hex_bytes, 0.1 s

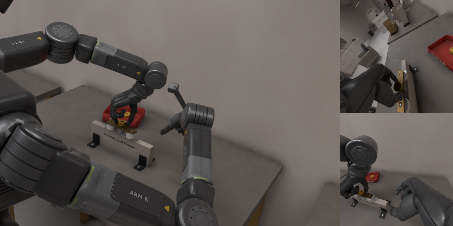R 54 596 1012, -57 74 36, 54 0 84, 21, tips 15 22 125, 15 72 126, 6 44 74, -10 40 66, -21 39 60. L -97 657 1137, 0 100 0, 99 0 -16, 14, tips 15 -27 124, 15 -68 125, 6 -43 75, -9 -40 66, -21 -39 60. Base. Camera 787, 5 47 88, 100 -10 0

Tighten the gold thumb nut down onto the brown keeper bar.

800800800800800800C8B800800800800800800800800800800800800800800800800800800800800800FFF80D7A37D88138637D88008007F48068007F38008007F4800800800
